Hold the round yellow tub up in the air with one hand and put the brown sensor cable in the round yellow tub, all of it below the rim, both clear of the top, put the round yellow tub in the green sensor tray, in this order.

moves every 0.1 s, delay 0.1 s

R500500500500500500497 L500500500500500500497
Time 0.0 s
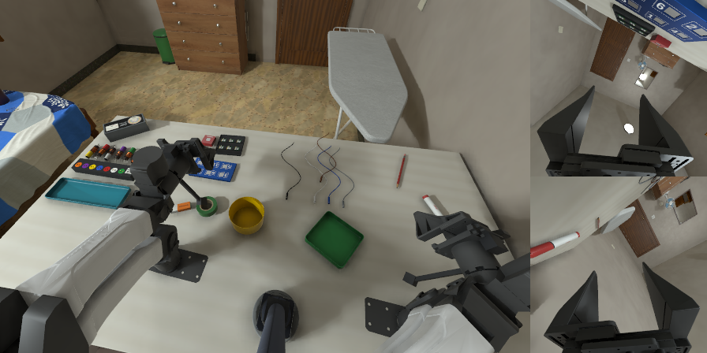C552 R598621315510515598409461515075 L455622372526513596407531521075

R499498502499500502500 L502498500499501501500
R497495504497499504494 L506496499497504503495
R495491509493498507500 L512493497494508506500
R493488513490498510494 L517490495492511509495
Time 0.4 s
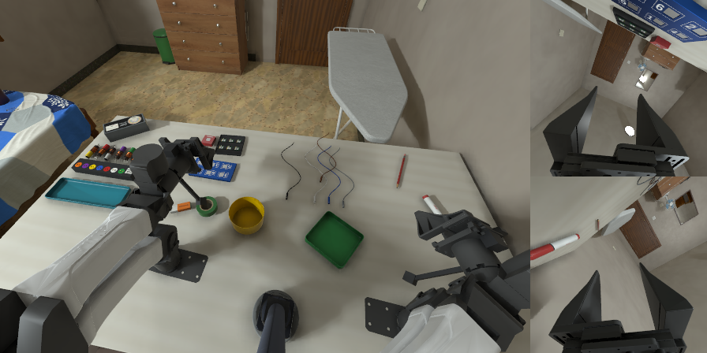C552 R597620316508518598411458515066 L456621371528517595407529522067

R492489518487497511500 L521490493492513510500
R492492521484498510494 L521492490492515511494
R491496525483497507500 L521495488492516511500
R488498528482497505493 L520494487492516511495
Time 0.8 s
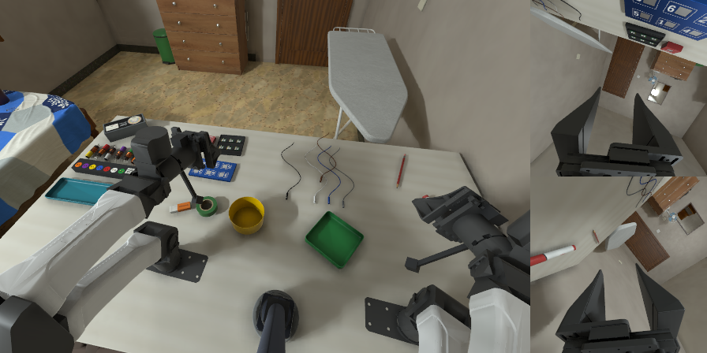C552 R594616323502535594416450521054 L463619368540532586409520536056

R485502531481497503500 L520495486492516510500
R481505534481497500494 L519497484492516510495
R476510536481496497500 L517500482493516510500
R470514536482496495495 L516501481493516509495
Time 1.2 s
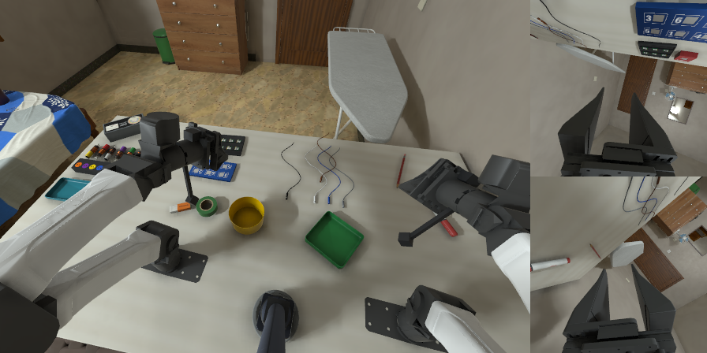C552 R589617335497556583416453529041 L470618362551547572415513552046

R466516534484496493500 L515503480493517509500
R463518532486496491495 L515504479493517509494
R460520529487495489500 L514506477494518509500
R458521525489495488500 L513507477494518508497
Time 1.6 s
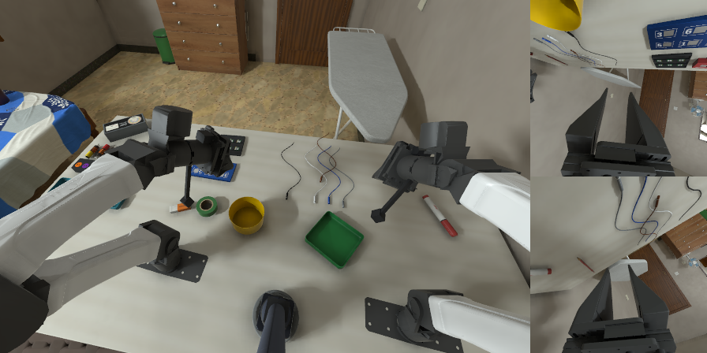C552 R576623348500571570411468532031 L475620354558560555427508568035

R456522521491495488500 L511508476494518508500
R454522517493495487500 L510509475493518508500
R453522514495495487500 L508510474494518507500
R454522510496495487500 L507512475494517507500
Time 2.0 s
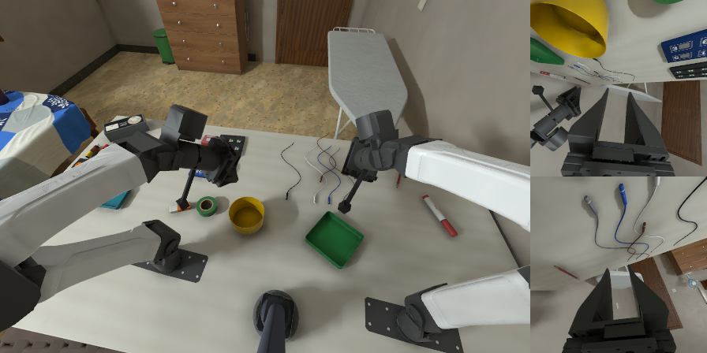C552 R560630356508577563405486529031 L479623345562570536443508582032

R461519507497495489500 L506511479495514505500
R471515504498496492500 L505508485496511504500
R484509502499498495500 L504504491
L502502495499503501500
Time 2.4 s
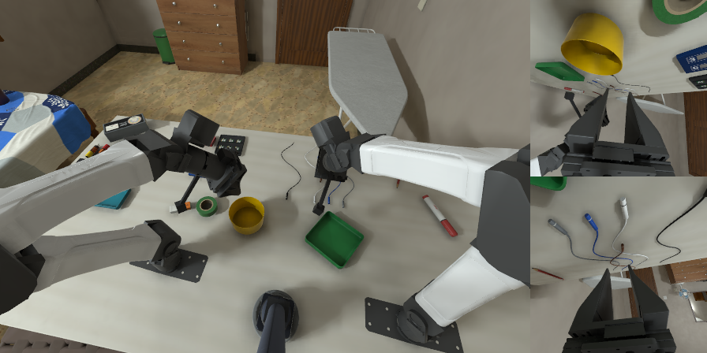C552 R547637358514578562403498524031 L480627338561576521457509590032

hold
R499501500
R499501500500500499495 L501500499
R500504504499500500500 L501505500498499500500
R501510510499500502494 L502512500496496501500
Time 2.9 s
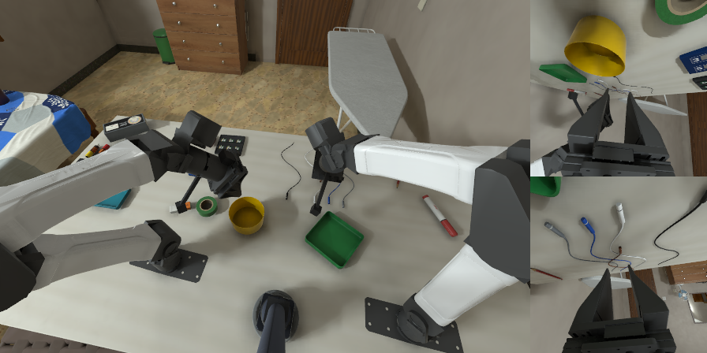C552 R546637358514578561403500523026 L481628337561576520458509590032

R501516514498499503500 L503520500495492501500
R503518518499499504500 L502525500493489502496
R503519517499499504500 L503526500494491501500
R502518515 L504525500496495501496
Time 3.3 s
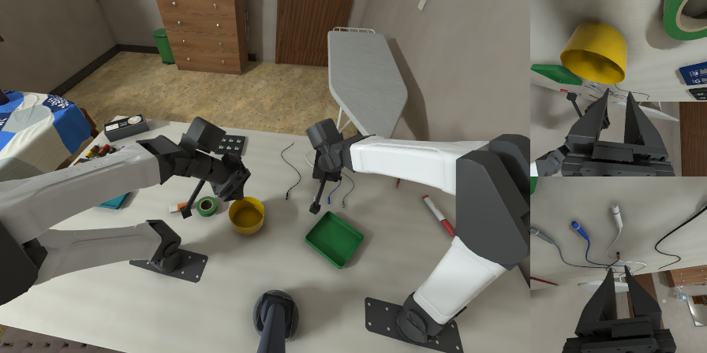C552 R546642362512579560403497523020 L482634338559578521450514586028

R501517512 L504523501
R501516509 L504522501
R501513507 L504518501
R500509505 L503513500
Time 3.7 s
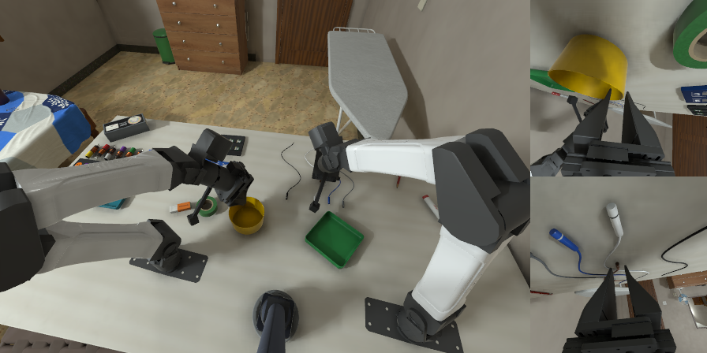C552 R547649366510580559403495522020 L483642338557579521447517583024

R500508504 L501507500
L500504500500499500497
L500502500500499500497
R500508504500500500480 L499502500500500500479
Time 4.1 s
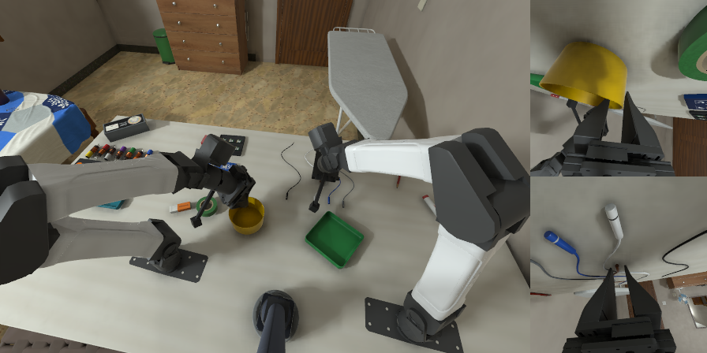C552 R547649367510580560403495522020 L484645338557579521447517583021

L499502500500500501500
hold
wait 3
R501501499 L499500500
R500492497 L500498500
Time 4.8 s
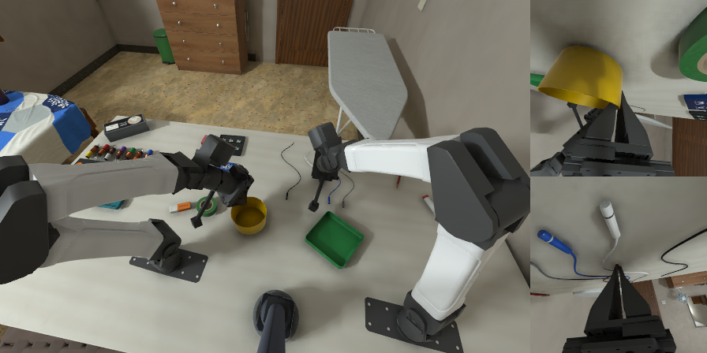C552 R547649367509579560402495522004 L484645338557579521446517583004

R501478492500500500500 L501495500
R500463488502498501500 L502491501501500501500
R496451484505491502500 L503489502
R492449479507485503500 L503488503
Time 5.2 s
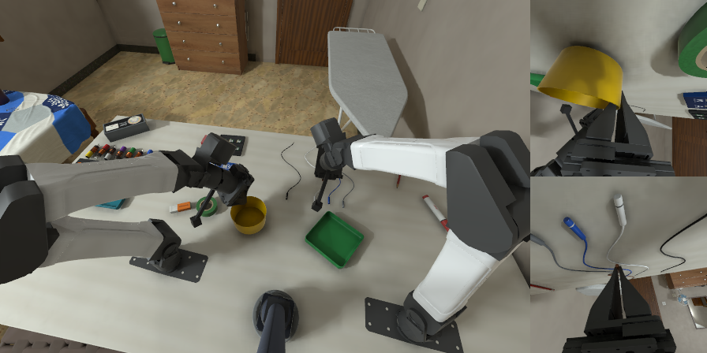C552 R547642364508580560402495520004 L484644338556580521446516583004

R492452473507480502500 L503488503501500500500
R493456470506479502500 L503488502
R494455470505479502500 L504487502502500500500
R495454471505479502500 L505487503
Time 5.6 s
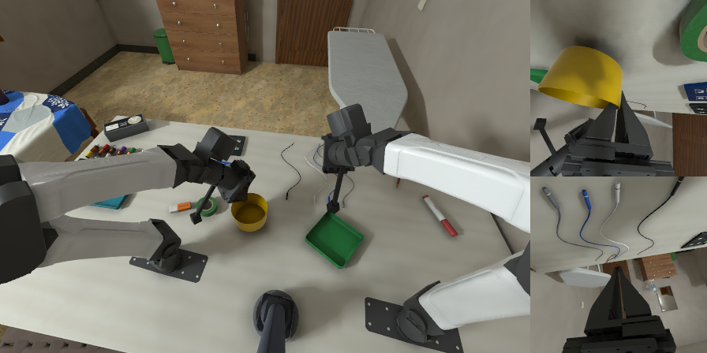C552 R544623355490573567401491495004 L485640339556580522446515583004

R496452474506479502500 L506486503502500501500
R496449478506479502500 L506485504
R496443484507479502500 L507486504
R498439489507480503500 L508488505
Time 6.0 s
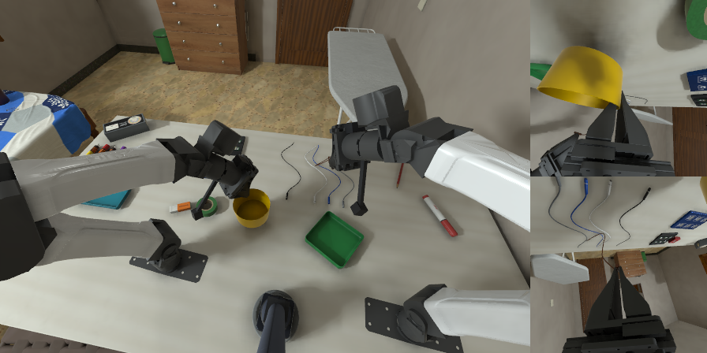C552 R542605346470568567406489468004 L487635340555580523446513583004

R498438492507480503500 L509490506501500501500
R497439493507480503500 L511491507
R497439492507480502500 L512493507
R498440492507481502500 L515494508501501500500
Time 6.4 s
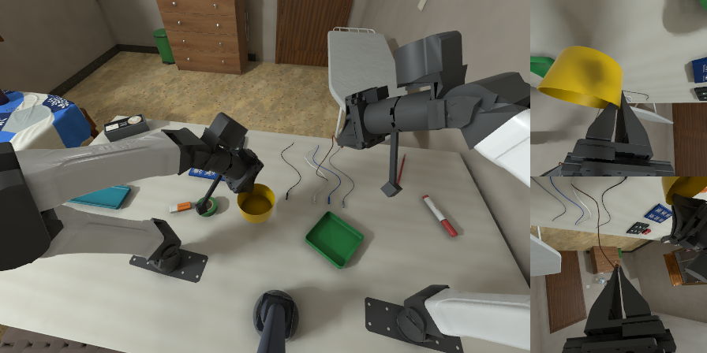C552 R541583343450561562418490444004 L490632342554581524446512583004

R498444492506482502500 L523495512
R499449492505483502500 L533494517501501499500
R499457493504485502500 L541495521501502499500
R499465495503488502500 L543496522
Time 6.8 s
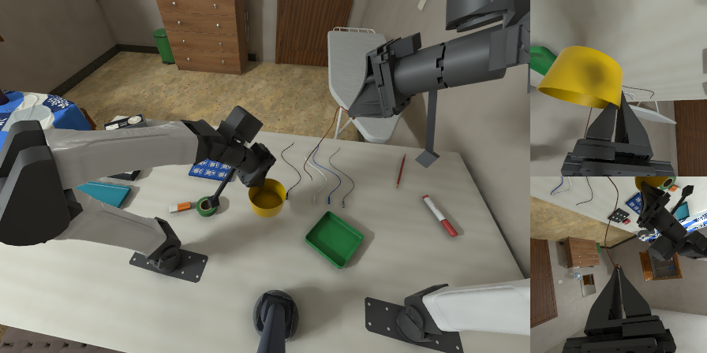C552 R541562341436555553433494426004 L498631346554581523447511584004

R499476496502492501500 L544497523500502499500
R500484497501495501500 L544496522
R500492498 L545497523500502499500
L545499522500502499500
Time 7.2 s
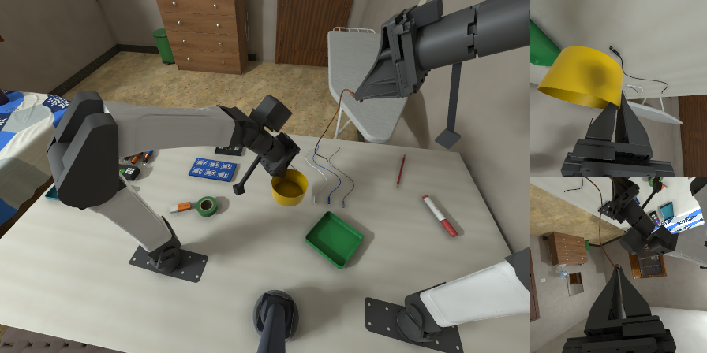C552 R540554339430552548441494420004 L514630354555581522449512585004

L541501521
L536501517499501499500
L527500512
L518500508
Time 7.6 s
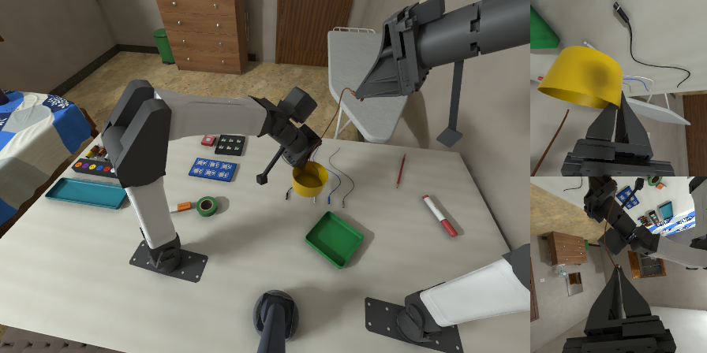C552 R540553339430552548441494419004 L528630361556581520451513586004

L510500504
hold
L503499500
hold
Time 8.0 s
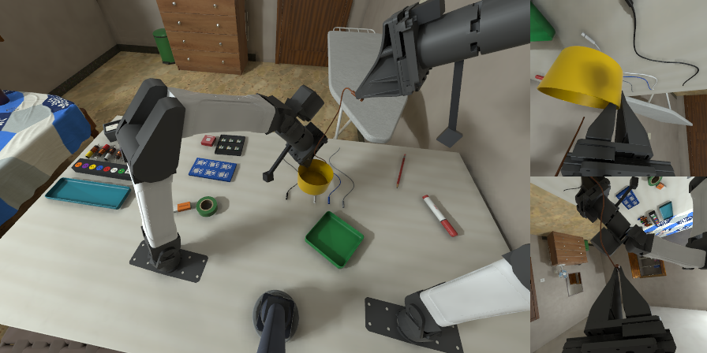C552 R540553339430552548441494419004 L531630363556581520451513586004

hold
hold
hold
hold
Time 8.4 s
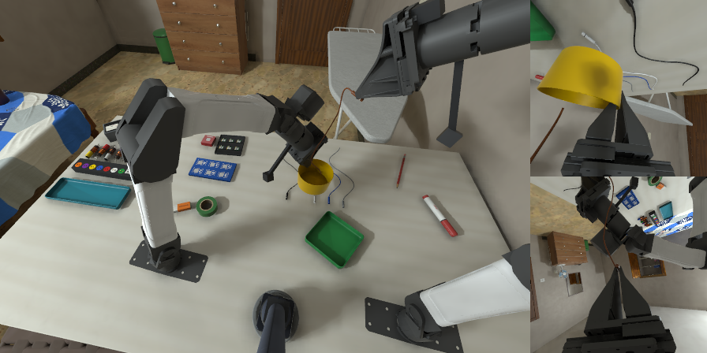C552 R540553339430552548441494419004 L531630363556581520451513586004

hold
hold
hold
hold
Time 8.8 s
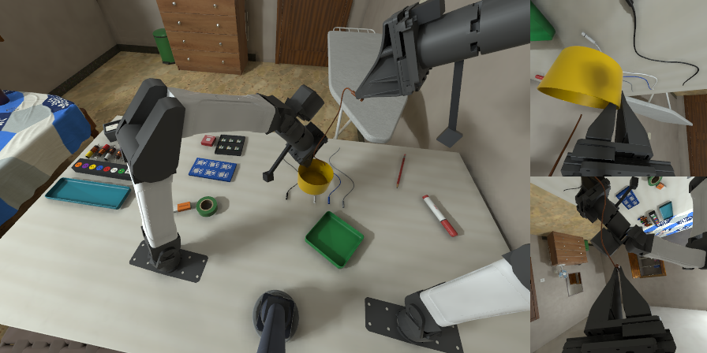C552 R540553339430552548441494419004 L531630363556581520451513586004

hold
hold
hold
hold
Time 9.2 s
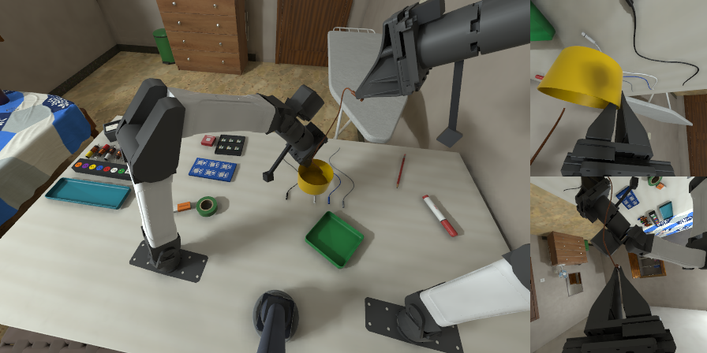C552 R540553339430552548441494419004 L531630363556581520451513586004

hold
hold
hold
hold
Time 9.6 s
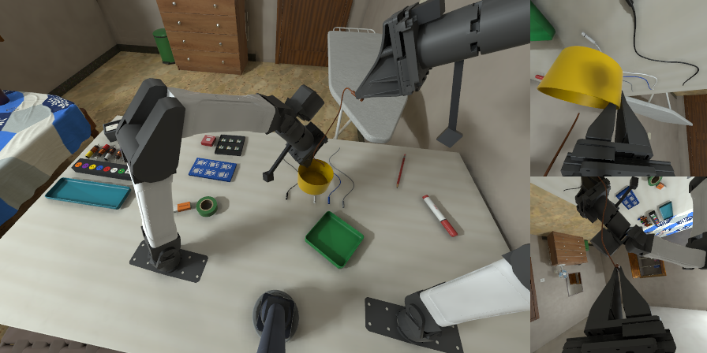C552 R540553339430552548441494419004 L531630363556581520451513586004

hold
hold
hold
hold
